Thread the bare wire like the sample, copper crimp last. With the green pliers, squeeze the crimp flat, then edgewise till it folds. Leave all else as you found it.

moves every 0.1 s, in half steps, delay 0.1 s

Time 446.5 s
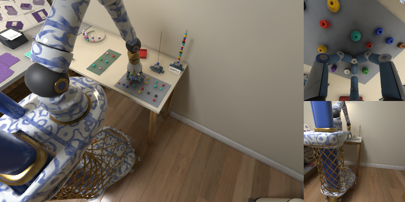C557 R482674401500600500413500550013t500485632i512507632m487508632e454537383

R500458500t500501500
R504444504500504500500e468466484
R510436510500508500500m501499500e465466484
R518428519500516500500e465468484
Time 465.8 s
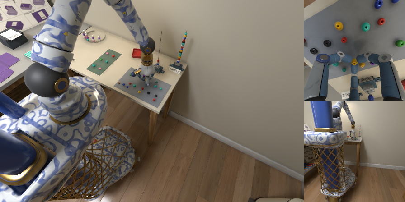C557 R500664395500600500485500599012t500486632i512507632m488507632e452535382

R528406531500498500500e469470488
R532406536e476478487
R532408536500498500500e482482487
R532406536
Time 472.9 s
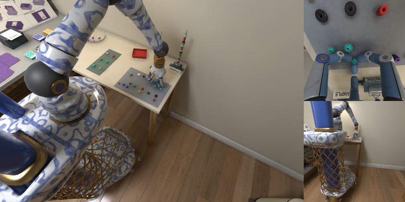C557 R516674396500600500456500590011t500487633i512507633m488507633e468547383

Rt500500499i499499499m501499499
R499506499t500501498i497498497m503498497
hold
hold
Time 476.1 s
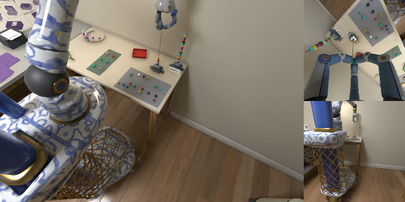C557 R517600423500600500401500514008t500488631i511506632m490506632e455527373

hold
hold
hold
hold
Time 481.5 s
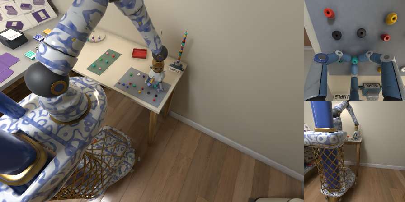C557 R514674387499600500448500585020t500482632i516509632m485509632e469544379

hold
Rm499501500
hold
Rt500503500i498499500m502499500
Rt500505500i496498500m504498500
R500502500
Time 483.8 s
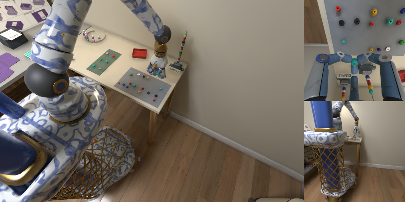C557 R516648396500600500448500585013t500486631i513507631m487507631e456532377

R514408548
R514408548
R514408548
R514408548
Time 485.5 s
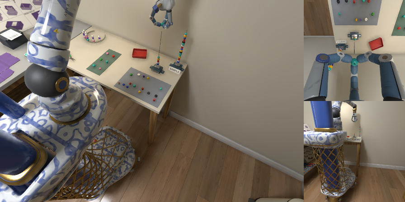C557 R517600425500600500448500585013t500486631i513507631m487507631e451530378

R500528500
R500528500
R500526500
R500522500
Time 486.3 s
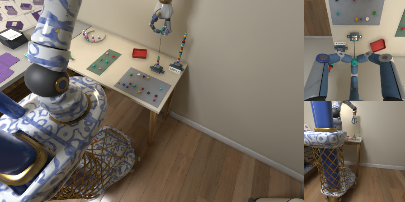C557 R517609425500600500448500585013t500486631i513507631m487507631e452531379

Rt500502499i497498498m503498498
R500498500t500499500i499500500m501500500
Ri501500500m499500500
Rt500498500i501501500m499501500
Ri501501500m499501500
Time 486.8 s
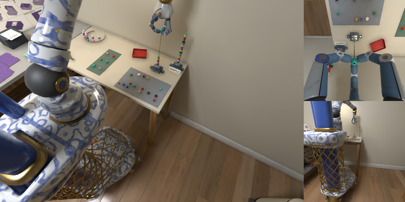C557 R517609425500600500448500585016t500484632i514508632m486507632e452531379

hold
R500496500
R500480500i501500500m499501500
R501464496t500499500
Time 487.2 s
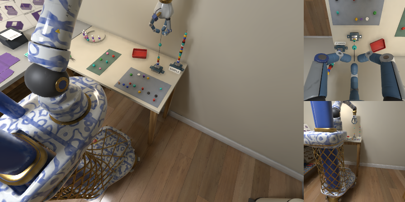C557 R517607425500600500448500585018t500483632i515508632m485508632e452531379

R507462482i501501500
R513476465t500499501
R512512449
R506546441e490486487
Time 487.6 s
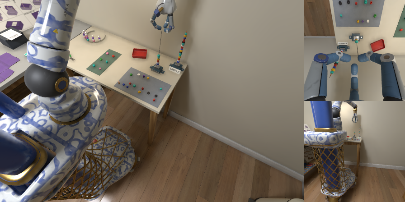C557 R519603418500600500448500585020t500482632i515509632m485509632e452527375

R499568436
R496578436499500499500
R495584435m499500501
R493586436
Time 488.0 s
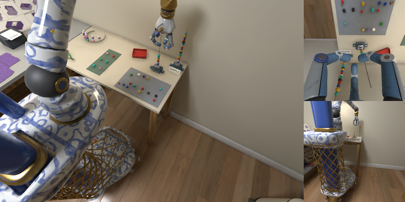C557 R519620404500600500448500585020t500482633i516509632m485509632e451525373

R492586438
R492586438
R491584439e521514504
R491586436
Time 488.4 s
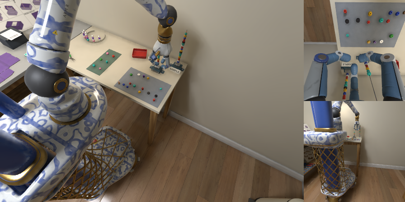C557 R517640390500600500448500585020t500482633i516509632m484509633e455527372

R492584438
R493584439
R492578443
R492572446
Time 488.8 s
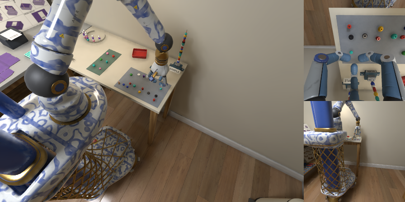C557 R516658377500600500448500585020t500482633i516509632m484509633e465532371

R495554460
R496536473e524518496
R497518486
hold
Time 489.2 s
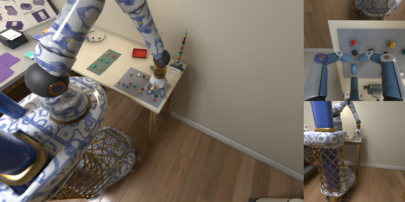C557 R515667370500600500448500585020t500482633i516509632m484509633e471536370

hold
hold
hold
R499510501
R499520501
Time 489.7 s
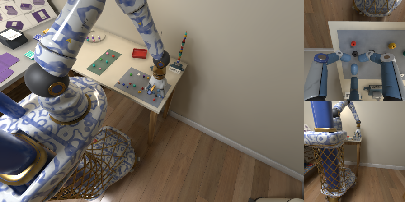C557 R515668371500600500448500585020t500482633i516509632m484509633e472536370

R499526501
R500524500
R500520500
R500516500
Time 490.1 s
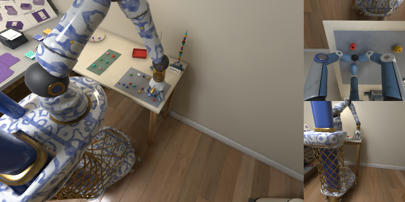C557 R515673371500600500448500585020t500482633i516509632m484509633e474539370

R500508500
hold
hold
Rt500505500i496498500m504498500
R500502500
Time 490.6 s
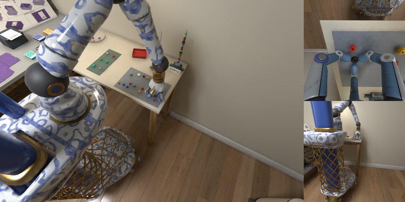C557 R515674371500600500448500585020t500482633i516509632m484509633e475540370

Ri496498500m504498500
Rt500499500i500499500m501500500
Rt500500499i499499499m502499499
hold
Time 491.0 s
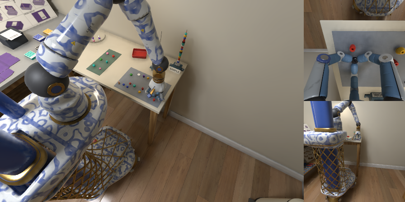C557 R515674371500600500448500585015t500485633i513508632m486507633e475540370

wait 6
R500500500
R500496500
R500480500
R501460501
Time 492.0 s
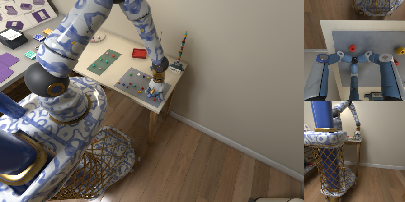C557 R515673371500600500448500585014t500485632i513508632m487507632e474539370

R501438513
R503424525
R505418542e443468514
R507418555m501499499e446474517
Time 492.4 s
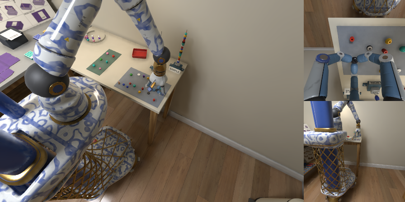C557 R515659375501600500448500585014t500485632i513508632m487507632e464531371

R508418562e452478511
R509420561e460482505
R509418561e466486505
R509418561
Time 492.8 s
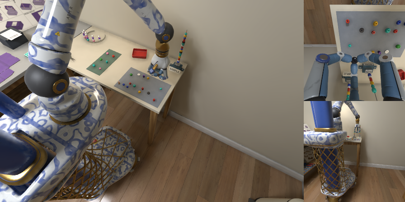C557 R516644386501600500448500585014t500485632i513508632m487507632e457527372

R508418559
R508420559
R508420562
R508420565
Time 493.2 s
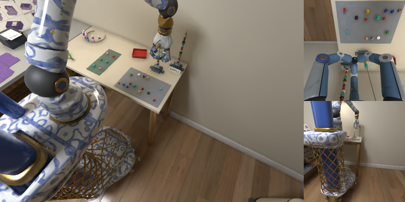C557 R518623401501600500448501585014t500485632i513508632m487507632e451525372

R505422565
R502426565
R499436565e503518520
R497446562e504522524
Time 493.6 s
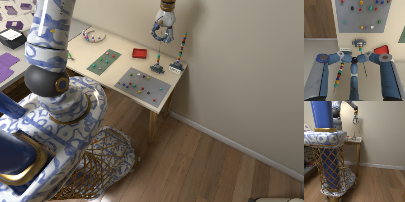C557 R519608413501600500448501585014t500485632i513508632m487507632e450526374

R492466552
R491486537
R494496520
Ri499499499
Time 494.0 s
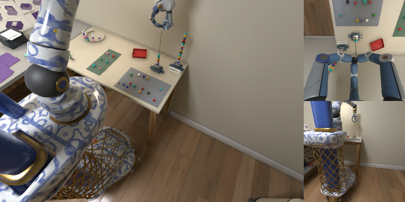C557 R517600425501600500448501585014t500485632i513508632m487507632e451530378

hold
R500500500
hold
hold
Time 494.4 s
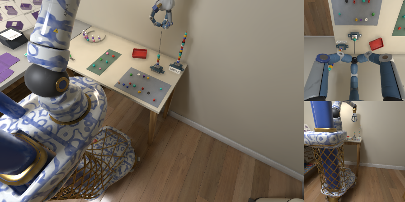C557 R517600425500600500448500585014t500485632i513507632m487507632e451530378

hold
R500512500
R500524500
R500528500
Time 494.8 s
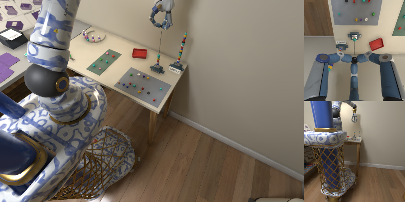C557 R517603425500600500448500585014t500485632i513507632m487507632e451530378

R501526501
R500526500
R500524500
R500514500
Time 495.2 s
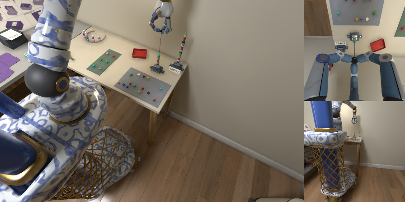C557 R517608425500600500448500585014t500485632i513507632m487507632e451531379

hold
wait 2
Ri499500500
R500498500i499500500m501500500
Rt500499500i501501500m499501500
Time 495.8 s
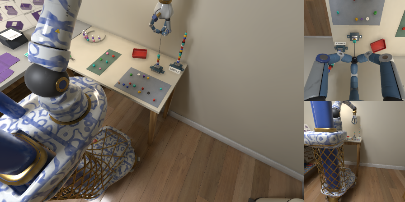C557 R517609425500600500448500585014t500485632i513508632m487507632e451531380

Rt500498500i502501500m498501500
Rt500497500
Rt500498500m498501500
hold
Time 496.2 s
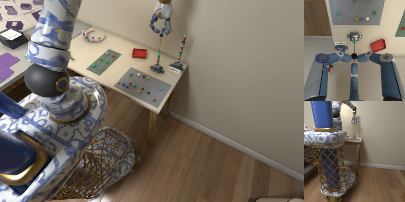C557 R517609425500600500448500585018t500483632i515509632m485508632e451531380

R500490500
R500474500
R493464496
R477464488500498500500i501500500
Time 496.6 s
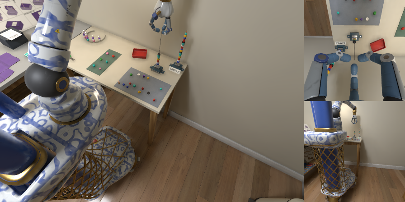C557 R517606425500600500448500585020t500482632i515509632m484509633e451531379

R463474480500496500500
R452496474500494500500
R452528471499492501500m500501500
R462560473499490501500e475486491
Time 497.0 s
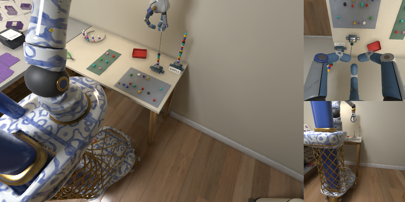C557 R510602421501600500445500584020t500482632i516509632m484509633e445524374

R475580474500490500500e487496501
R485590473500488500500e499504507
R490594473500488500500
R495594477500488500500
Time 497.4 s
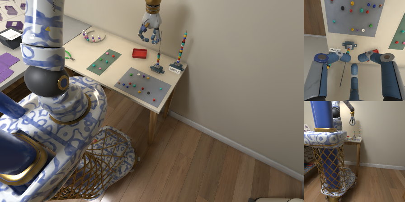C557 R504618415500600500439500579021t500482632i516509632m484509633e442523373

R496594479500488500500
R499594479500490500500
R499594479500490500500
R499596479500490500500e528536526
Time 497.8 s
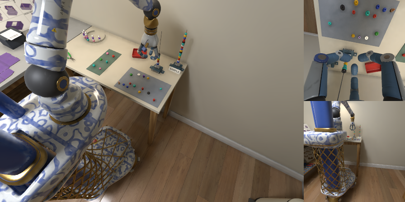C557 R503639410500600500432500573021t500482632i516509632m484510633e447527377

R497592480500490500500
R496584482501492499500
R497568483501492499500
R500548489
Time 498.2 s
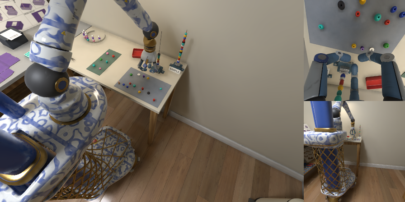C557 R502660406500600500427500568021t500482632i516509632m484510633e454536382

R499530493500496500500
R500512497
hold
hold
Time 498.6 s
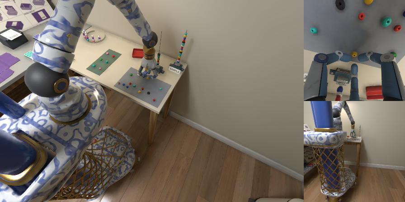C557 R502667404500600500425500566021t500482632i516509632m484510633e458539383

hold
hold
R500510497m501499500
R500520497
R500526497
